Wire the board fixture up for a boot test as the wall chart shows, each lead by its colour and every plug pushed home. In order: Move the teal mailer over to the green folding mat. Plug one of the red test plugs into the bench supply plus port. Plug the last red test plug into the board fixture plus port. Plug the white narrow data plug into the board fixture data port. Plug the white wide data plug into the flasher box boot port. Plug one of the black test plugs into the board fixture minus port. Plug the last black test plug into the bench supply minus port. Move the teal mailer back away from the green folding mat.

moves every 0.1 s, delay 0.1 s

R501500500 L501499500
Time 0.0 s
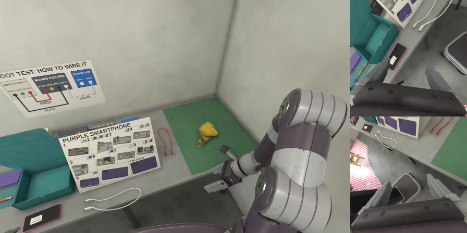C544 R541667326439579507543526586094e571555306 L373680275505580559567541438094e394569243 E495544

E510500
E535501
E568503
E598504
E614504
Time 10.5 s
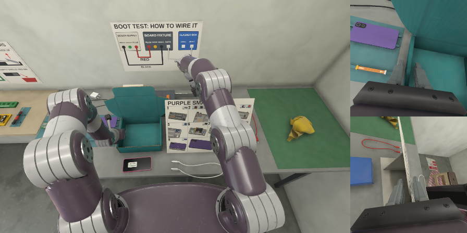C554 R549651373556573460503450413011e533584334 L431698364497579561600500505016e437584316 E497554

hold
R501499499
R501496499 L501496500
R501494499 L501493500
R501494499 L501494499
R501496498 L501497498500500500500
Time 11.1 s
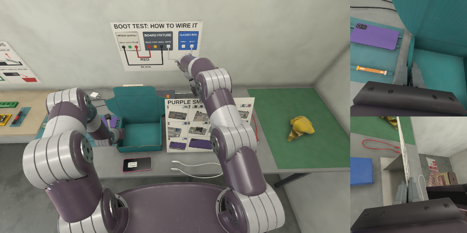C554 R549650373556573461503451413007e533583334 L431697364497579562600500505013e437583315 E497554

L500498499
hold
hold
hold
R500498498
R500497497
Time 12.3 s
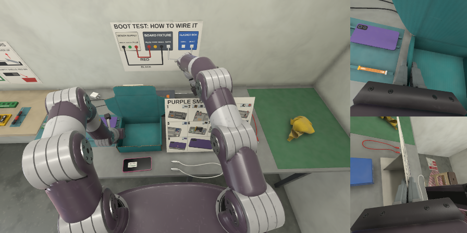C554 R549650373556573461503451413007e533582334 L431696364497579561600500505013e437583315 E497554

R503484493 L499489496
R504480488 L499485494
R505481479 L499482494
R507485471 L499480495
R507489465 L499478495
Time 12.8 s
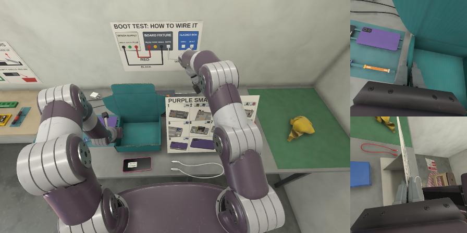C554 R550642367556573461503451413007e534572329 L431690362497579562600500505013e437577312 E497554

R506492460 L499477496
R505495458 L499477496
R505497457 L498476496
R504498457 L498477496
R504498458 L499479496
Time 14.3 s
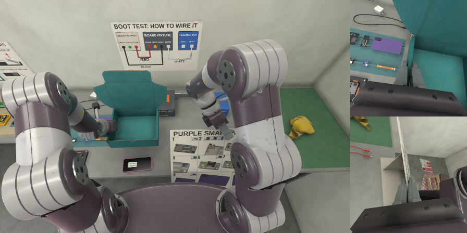C554 R556639324556573460503450413007e537545305 L429671359497579561600500505013e439560302 E497554

hold
hold
L501499498
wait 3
B500498500
B500493500
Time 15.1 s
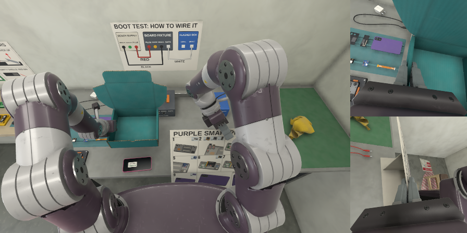C554 R556639324556573460503450413007e537545305 L429671359497579561600500505013e439560302 E497554

B501486500
B502478500
B502471500
B502464500
B503458500
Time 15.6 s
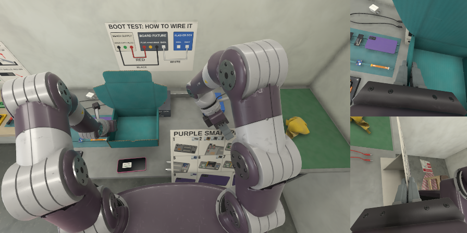C554 R557639324556573460503450413007e539545305 L430671359497579561600500505013e440560302 E497554

L501498499 B503452500
B503446500
B504442500
B504438500
R502499499 B504435501
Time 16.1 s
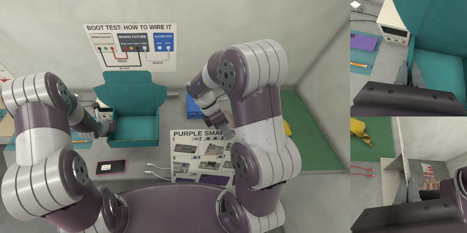C554 R557639324556573460503450413007e538545305 L429671359497579561600500505013e440560302 E497554

B505432501
B505431500
B504431500
B504430500
B504431500
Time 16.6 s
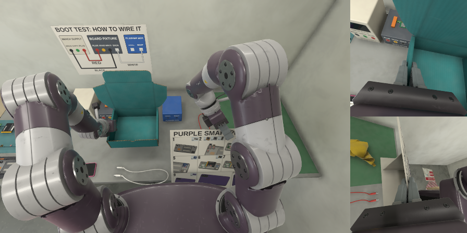C554 R556639324556573460503450413007e541545305 L429671359497579561600500505013e443560302 E497554

B504432500
B504434500
B504439500
B504443500
B504447500
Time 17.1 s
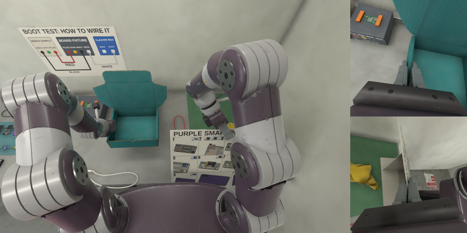C554 R556639324556573460503450413007e537545305 L429671359496579561600501505013e438560302 E497554

B503453500
B503458500
B502465500
B502472501
B501479500
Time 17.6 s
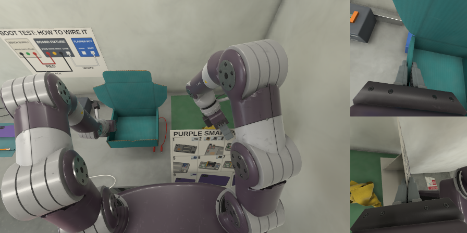C554 R556639324556573460503450413007e536545304 L428671359496579561600501505013e438560302 E497554

B501487500
B500494500
hold
hold
hold
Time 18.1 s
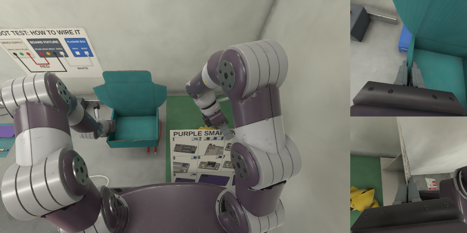C554 R556639324556573460503450413007e537545304 L429671359496579561600500505013e438560302 E497554

hold
hold
L503498507
L506498516
L512497527
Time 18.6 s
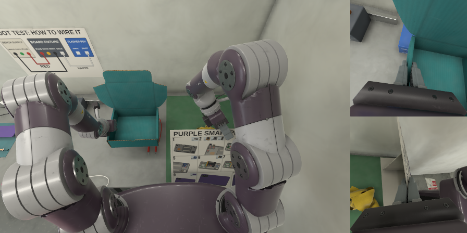C554 R556639324556573460503450413007e537545305 L429671361497579562600500505013e439560302 E497554

L517496536
L521495538
L524495538501501500500
Re500500501 L527496536e517515508
Re500499501 L528496535501501499500e518523499
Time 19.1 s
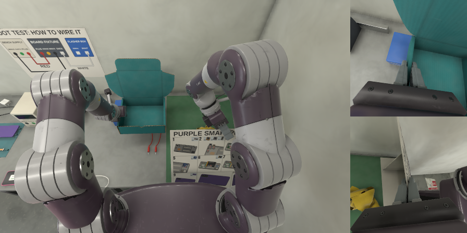C554 R556639324556573460503450413007e537545304 L439670380496579561600501505013e447564310 E497554

Re500499502 L530497533e518528496
Re500499502 L532498531e518529500
Re500500503 L533501530501501500500e517527508
L534503529e517521517
L536505528e518517522
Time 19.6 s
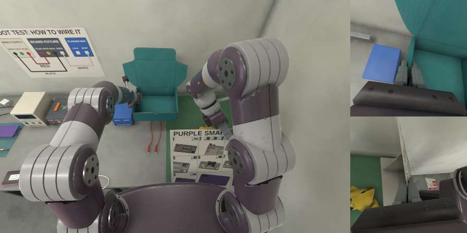C554 R556639324556573460503450413007e537544305 L455669399497579561600500504013e456578311 E497554

L536508526e518518522
L535511524
L534515522501501499500
L534520519
R500500499 L532525516
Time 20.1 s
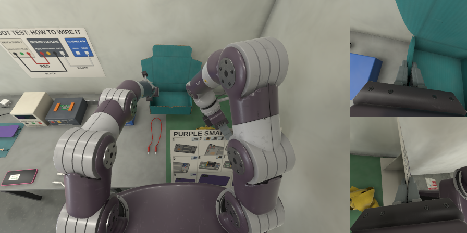C554 R556639324556573460503450413007e537544305 L474676413498579561600500504013e467590322 E497554

R500504498 L529528511502501499500
R499510496 L525530507
R499515494 L516527503
R500518494 L509521500
R500516495 L504515499
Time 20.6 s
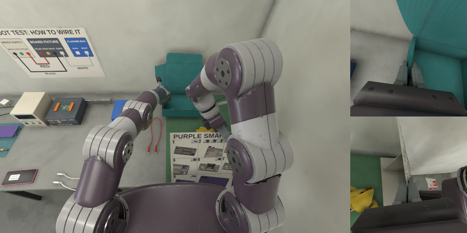C554 R556645323556573460503451413007e536547308 L489692419498579561600500503013e475612326 E497554

R499512497 L500511499
R499509498 L499508498
R499505499 L499505498
R500502499
Re500502497
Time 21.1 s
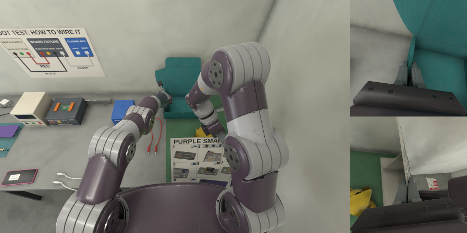C554 R556651322556573460503450413007e535550311 L490697420499578562600499502013e475615327 E497554

hold
hold
L500499499500500500500
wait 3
R500500499500500500523 L500499499500500500525
hold
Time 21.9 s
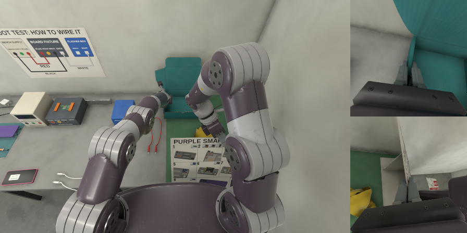C554 R556651322556573460503450413007e535550311 L490697420499578562600499502013e475615327 E497554

hold
hold
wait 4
R499499499
hold
R499499499
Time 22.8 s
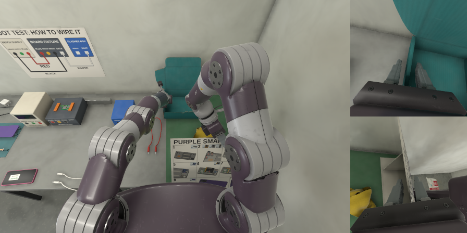C554 R556651322556573460503450413030e535550311 L490697420499579562600499502038e475615327 E497554

hold
hold
R500495501 L499494497500500501500
R500491504 L499487496
R500485507 L500477494
R499480509 L500470492499502501500
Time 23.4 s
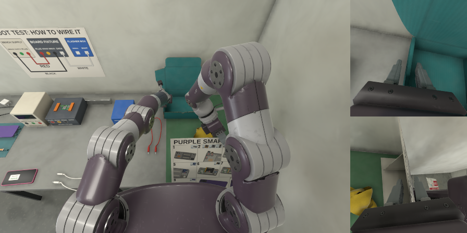C554 R556649323556573460503450413030e535549310 L490695419499578562600500502038e475613326 E497554

R499479510 L498471489499508503500
R500480511 L496477486499515505505
R500483508 L495486482499521508500
R500489505 L494492479500526509500
R500494502 L493496477500528509500
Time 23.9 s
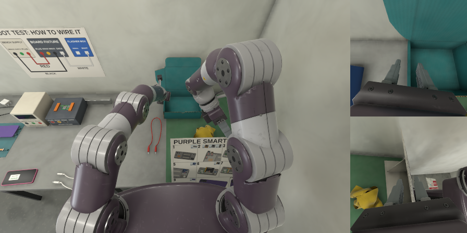C554 R556639329556573460503450413030e537546307 L489682413505579561598508481043e472594324 E497554

L493497476501528509500e488470510
Re500501501 L495500473502529508500e486482501
L496500472502529507500
L495500473503529507500
L495501473503529506505
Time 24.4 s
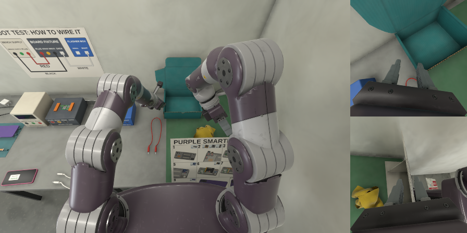C554 R556637330556573460503450413030e537546307 L485681401524579556572524435043e465580327 E497554

L495502474502530504500
L495504473502530503500
L495504472502530503500
L495504472501530502500
L495505471500530502500
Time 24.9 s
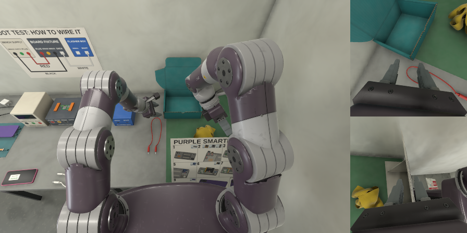C554 R556637330556573460503450413030e537546307 L483682387544579541524534409048e456577326 E497554

L495505471499530502500
L495507471498530502500
L494507471498530502505
L493507470497530503500
L492507471496530504497
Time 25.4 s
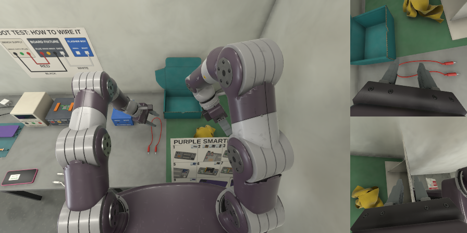C554 R556637330556573460503450413030e537546307 L480686372556582511470533410053e450580328 E497554

L492509472495529505500
L492509472495529506500
L492509473496529507500
L491509474497529508500
L491511475497529509500
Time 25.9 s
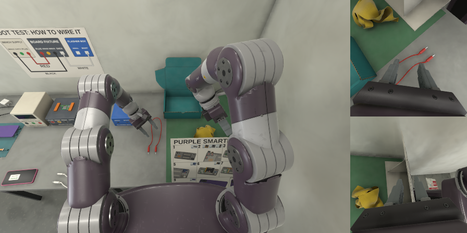C554 R556637330556573460503450413030e537546307 L475690357544586476424522438050e451584330 E497554

L491512477497529510500
L491513480498528510500
L492514482499527510500
L495513487500521508500
L497509492501514505500
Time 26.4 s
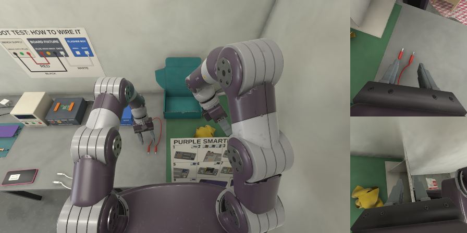C554 R556637330556573460503450413030e537546307 L470697346511590458401505485050e461588332 E497554

L498504496501507503500
hold
hold
hold
L500500498500501500470
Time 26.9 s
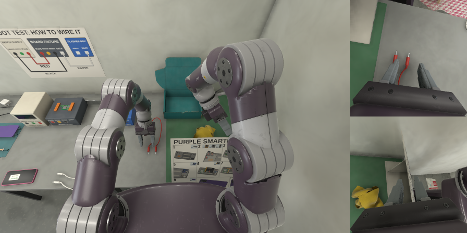C554 R556637330556573460503450413030e537546307 L469700344501591458400500498050e464589332 E497554

L501502497
L501503496
L501504496
L501504496
L501503496
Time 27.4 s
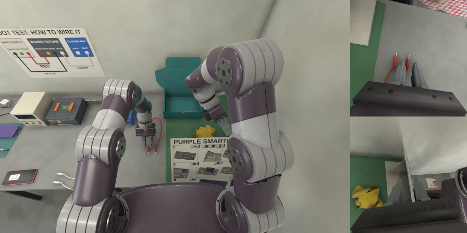C554 R556637330556573460503450413030e537546307 L470702343500591458400500499020e465590332 E497554

L501503496
L501504497
L500504498
L500504499
L500504499
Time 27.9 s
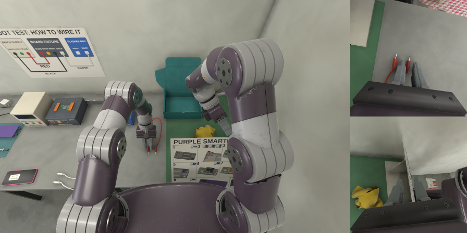C554 R556637330556573460503450413030e537546307 L470704341500591458400500499020e465592332 E497554

L500503499
L500503499
L500503499
L500502499
L500502499
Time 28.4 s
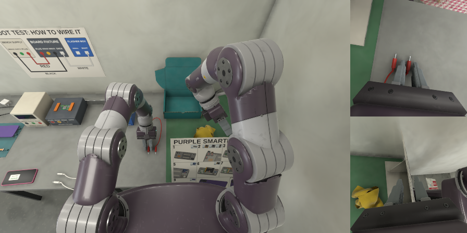C554 R556637330556573460503450413030e537546307 L470707341500591458400500499020e465594332 E497554

L500502500
L500502500
L500502499
L500503499
L500499499
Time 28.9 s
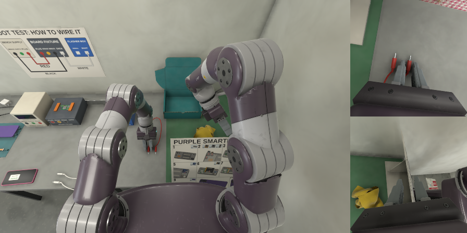C554 R556637330556573460503450413030e537546307 L470708342500591458400500499020e465595333 E497554

hold
hold
hold
hold
hold
L500499499500500500480
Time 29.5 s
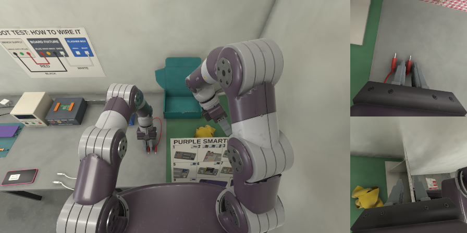C554 R556637330556573460503450413030e537546307 L470708341500591458400500499020e465595333 E497554

hold
hold
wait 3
L500495499500499500500
L500490499500496500500
L500485500500488500500
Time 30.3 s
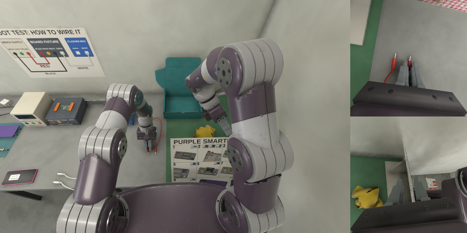C554 R556637330556573460503450413030e537546307 L470707341500591458400500499009e465594333 E497554

L499481500499480500500
L498480500499474500500
L496481501500471500500
L494482502500469499500
L493483503500469499500
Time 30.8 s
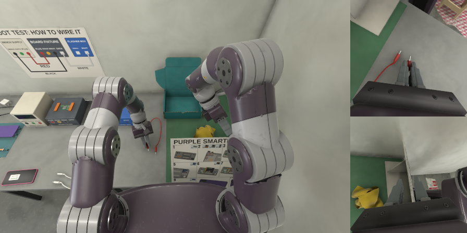C554 R556637330556573460503450413030e537546307 L469698342516591461408499460009e458585331 E497554

L493484504500470500500
L492484504500470500500
L491484503500470500500
L490484504500470500500
L489484505500469500500
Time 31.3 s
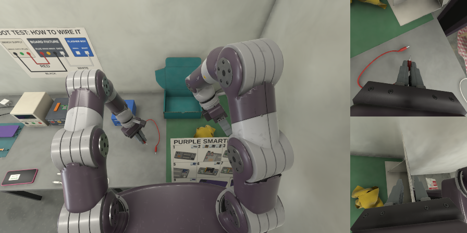C554 R556637330556573460503450413030e537546307 L465689345536591477447500415009e447576326 E497554

L489485504499470500500
L488486504500470500500
L487486505500470500500
L487485505500470500500
L487485505500470500500
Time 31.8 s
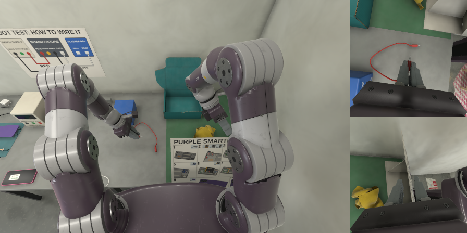C554 R556637330556573460503450413030e537546307 L458681348542591501503499400009e440566318 E497554

L486486505500470501500
L485487505500470501500
L485486505500469501500
L485486504500470500500
L484486504500470500500
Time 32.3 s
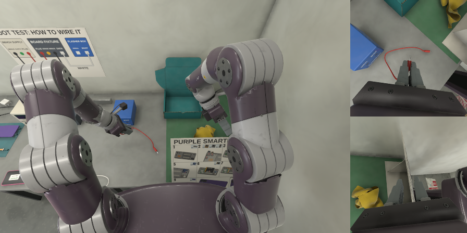C554 R556637330556573460503450413030e537546307 L450674351534591524559499419009e438558310 E497554

L484487504500470501500
L483487504500469501500
L484487503500469501500
L483487503500470501500
L484488503500472501500
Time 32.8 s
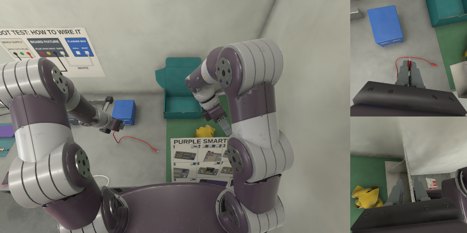C554 R556637330556573460503450413030e537546307 L440667354515591539594499466009e441552302 E497554

L487491502500477501500
L492493501500485500500
L496496500500492500500
hold
hold
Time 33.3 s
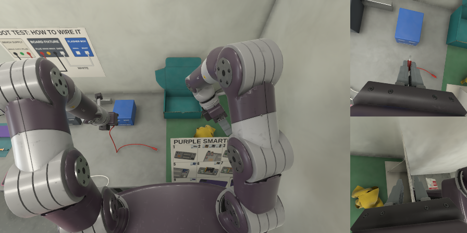C554 R556637330556573460503450413030e537546308 L434663355500591541600499502009e444550299 E497554

hold
B500502500
B500508500
B499516500
B499525500
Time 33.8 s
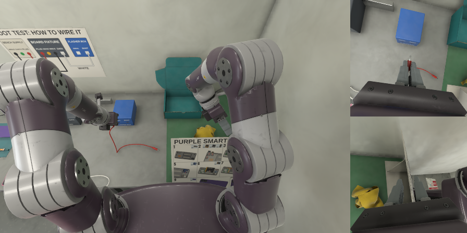C554 R556638330556573460503450413030e536546307 L434663355499591541600500503009e442550299 E497554

B498533500
B498540500
B498547500
B497554500
B497558501
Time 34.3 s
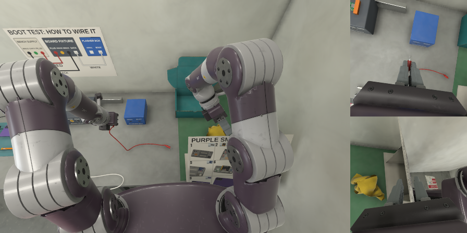C554 R556638330556573460503450413030e537546308 L434663355499591541600500502009e443550299 E497554

B497562501
B497566500
B497567500
B496568500
B496569500
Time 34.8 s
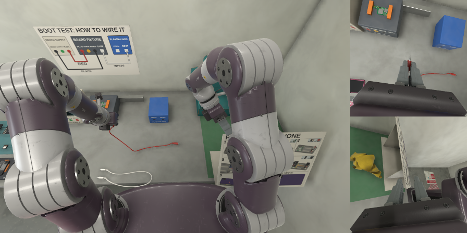C554 R556637330556573460503450413030e537546308 L434663355499591541600500502009e444550299 E497554

B497567501
B497565501
B497562500
B497558500
B498552500
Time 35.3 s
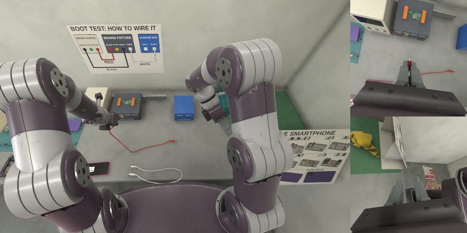C554 R556637330556573460503450413030e538546308 L434663355500591541600499502009e444550299 E497554

B498546500
B498540500
B498532500
B499523500
B499515500
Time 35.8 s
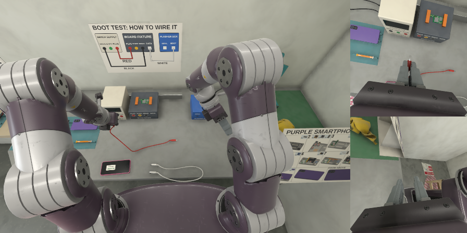C554 R557637330556572460503450413030e539546308 L435663355500591541600499502009e445550299 E497554

B499507500
hold
hold
hold
hold
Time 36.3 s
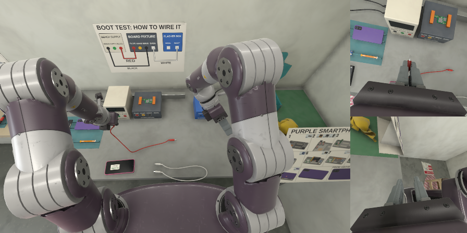C554 R556638330556573460503450413030e537546308 L434663355499591541600500502009e444550299 E497554

hold
R500502499 L500502499
R501508499e500509500 L501508499e500509501
R501515499e500517499 L501514499e500516500
R501521499e500521500 L501521499e500522500
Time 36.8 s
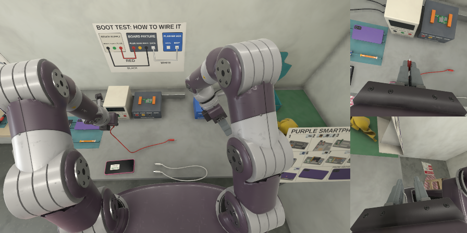C554 R556638330556573460503451413030e537546308 L434663355499591541600500502009e444550299 E497554

R501526499e499523503 L501525499e500526501
R501525499e499523503 L501524499e500525500
R500520499e500521500 L500521499e500522500
R500518499e500520499 L500518499e500519500
R501520498e500521500 L501519498e500521500
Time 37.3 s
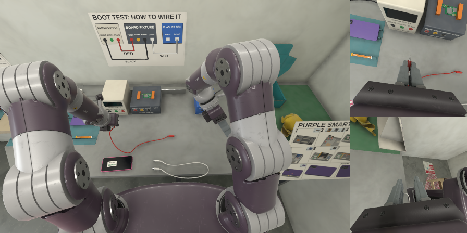C554 R556639330556573460503450413030e537547308 L434665355499591541600500502009e444551299 E497554

R501520499e500521500 L501520499e500521500
R500520499e500521500 L500520499e500521501
R500519499e500520500 L500519499e500520501
R500519499e500520500 L500519499e500520501
R501516499e501519499 L501516499e500518500
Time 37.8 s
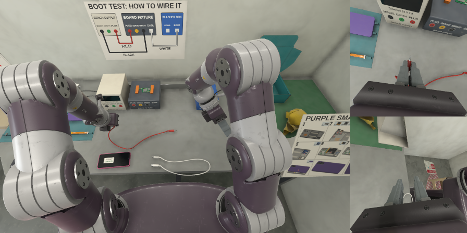C554 R556639330556573460503450413030e537547308 L434664355499591541600500502009e444551299 E497554

R501510499e501514497 L501509499e500511499
L501503499
hold
hold
L500500499
